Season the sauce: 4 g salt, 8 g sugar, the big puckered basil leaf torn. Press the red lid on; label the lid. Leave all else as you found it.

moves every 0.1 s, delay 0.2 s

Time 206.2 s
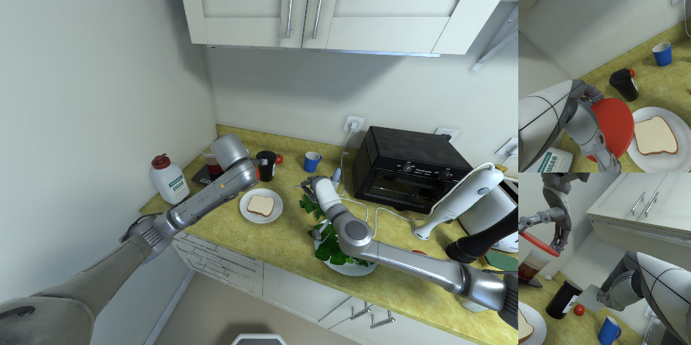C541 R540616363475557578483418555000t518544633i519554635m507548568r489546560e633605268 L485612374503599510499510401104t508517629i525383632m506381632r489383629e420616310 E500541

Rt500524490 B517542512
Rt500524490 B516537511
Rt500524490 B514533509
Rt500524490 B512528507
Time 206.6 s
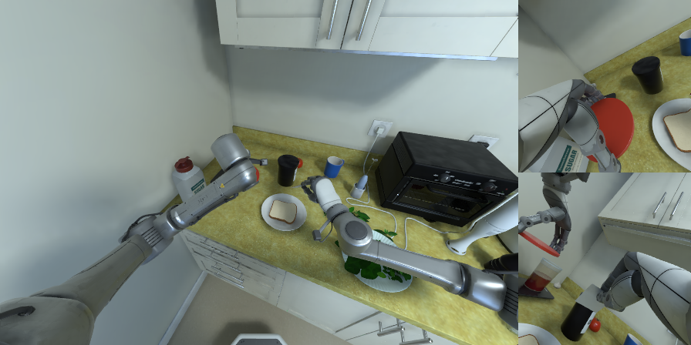C541 R540616363475557578483418555000t518544634i519554635m507548568r489546560e634605268 L485612374503599510499510401104t508517629i525383632m506381632r489383629e420616310 E500541

Rt500524489i505472484 B509524506
Rt500524489 B508519506
Rt500524489 B506514504
Rt500523490 B504509502
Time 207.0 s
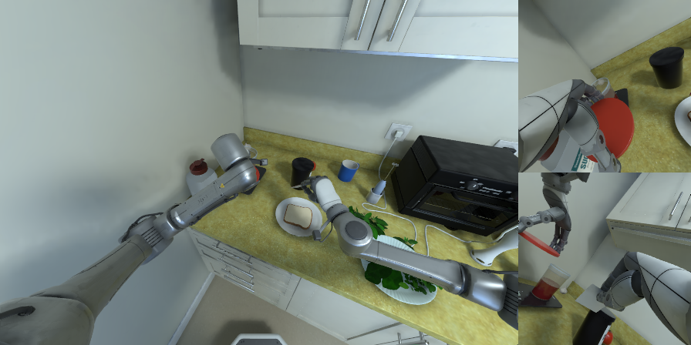C541 R540616363475557578483418555000t518544633i519554635m507548568r489546560e633605268 L485612374503599510499510401104t508517629i525383632m506381632r489383629e420616310 E500541

Rt500523490
Rt500523490
Rt500523490
Rt500523490
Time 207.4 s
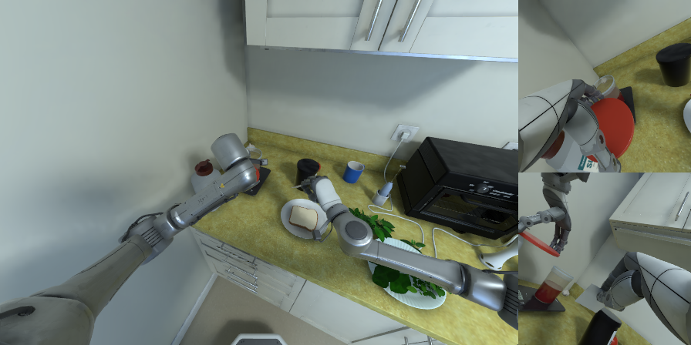C541 R540616363475557578483418555000t518545633i519555635m507548568r489546560e633605268 L485612374503599510499510401104t508517629i525383632m506381632r489383629e420616310 E500541

Rt500523490
Rt500523490
Rt500523490
Rt500523490
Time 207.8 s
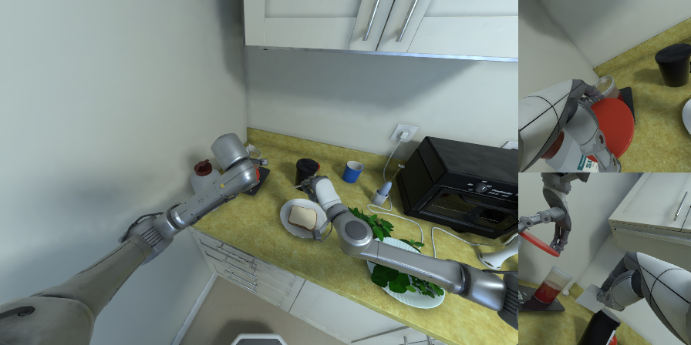C541 R540616364475557578483418555000t518545633i519555635m507548568r489546560e633605268 L485612374503599510499510401104t508517629i525383632m506381632r489383629e420616311 E500541

Rt500523490
Rt500523490
Rt500523490
Rt500523490
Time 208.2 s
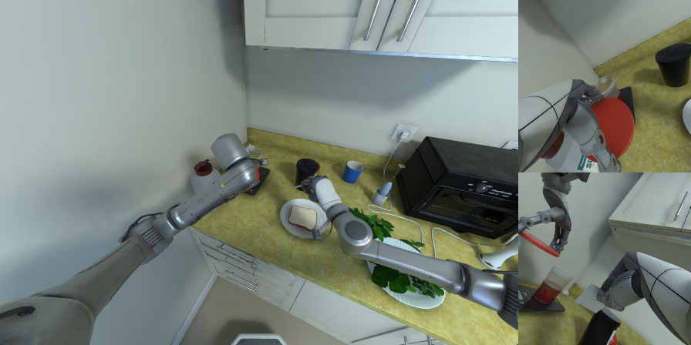C541 R540616364475557578483418555000t518545633i519555635m507548568r489546560e633605268 L485612374503599510499510401104t508517629i525383632m506381632r489383629e420616311 E500541

Rt500523490
Rt500523490i505471484
Rt500523490
R497499500t500523490 L499499502
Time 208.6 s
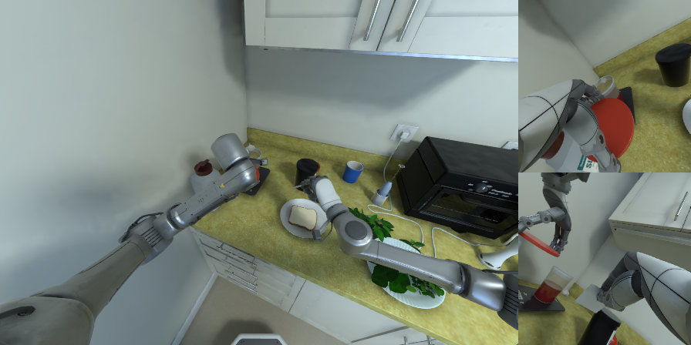C541 R540616364475557578483418555000t518545633i519555635m507548568r489546560e633605268 L485612374503599510499510401104t508517629i525383632m506381632r489383629e420616311 E500541

R492498503t500523490 L499499512499501500500
R487497507501499500500t500523490 L500499524498503499500
R483496510501498500500t500523490 L500499535498504499500
R481495512502498500500t500523490 L500499541498505499500
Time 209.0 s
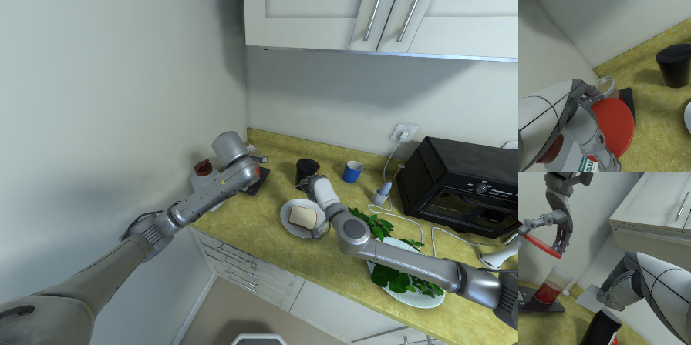C541 R537616365475557578483418554000t518544633i519555635m507548568r489546560e631606271 L485612380503600509497509400104t508517629i525383632m506381632r489383629e420614313 E500541

R478495513502498501500t500523490e484507521 L500499544498505499500
R476494514502498501500t500523490 L501498544498505498500
R475494515501498501500t500523490 L501498544498504498500
R474494515501498500500t500523490 L500498544498504499500
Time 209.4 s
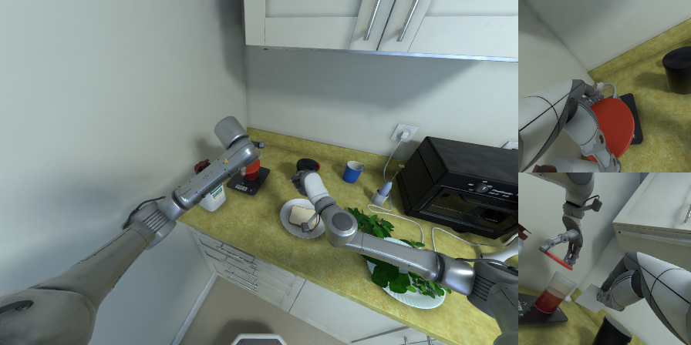C541 R529614371472555579482416552000t518544633i519555635m507548568r489546560e625609278 L486612397505600504490504401104t508517629i525383632m506381632r489383629e423606319 E500541

R474494515502497500500t500523490 L500499544499505499500
R475494515502497500500t500523490e480503521 L501500543499505499500
R475494514502498501500t500523490e480502521 L501503538499503499500
R476494514502498501500t500523490 L501506530500502499500
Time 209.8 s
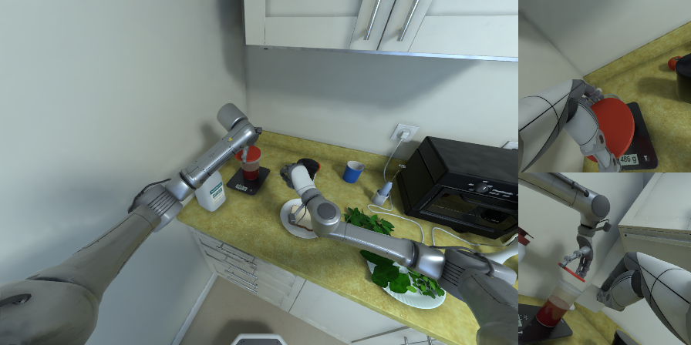C541 R519612378469553579481415549000t518544633i519555635m507548568r489546560e617612286 L487612415506600499483500401104t508517629i525383632m506381632r489383629e429595325 E500541

R478495513502498501500t500523490 L501508520
R481494511502498500500t500523490 L501507512
R483495509t500523490 L500507508
R487496506501499500500t500523490 L500505506
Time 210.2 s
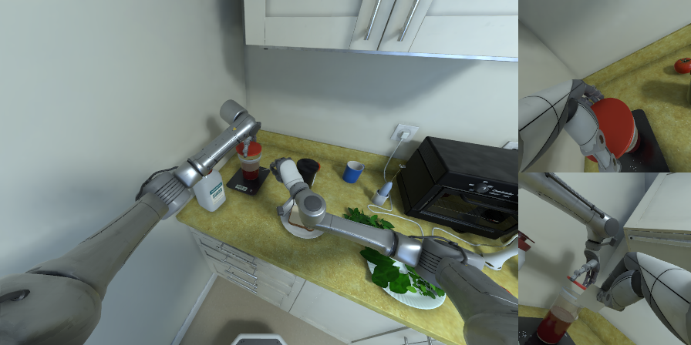C541 R510611384466551579480414547000t518544633i519555635m507548568r489546560e609613292 L488616425507600498482499402104t508517629i525383632m506381632r489383629e435590328 E500541

R492498503t500523490
Rt500523490 L500500500
Rt500523490
Rt500523490 L499499498
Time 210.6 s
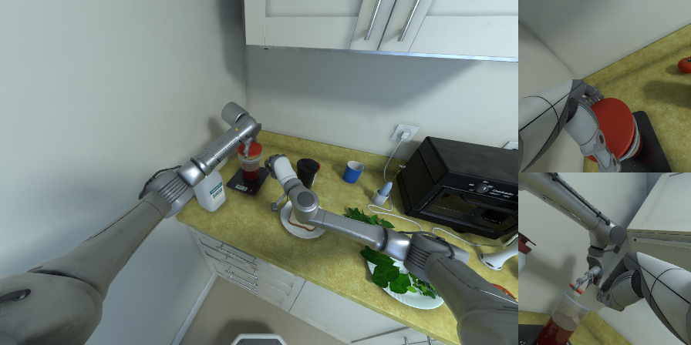C541 R506610386466550580480413546000t518544633i519555635m507548568r489546560e606613295 L489617427507600499482500402104t508517629i525383632m506381632r489383629e436589328 E500541

Rt500523490
Rt500523490
Rt500523490
Rt500523490 L498499498
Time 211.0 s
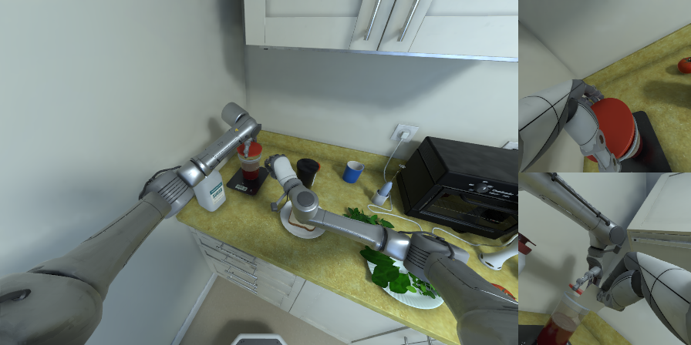C541 R506610386466550580480413546000t518544633i519555635m507548568r489546560e606613295 L489617427507600499482500402104t508517629i525383632m506381632r489383629e436589328 E500541

Rt500523490
Rt500523490 L499499498
Rt500523490
Rt500523490
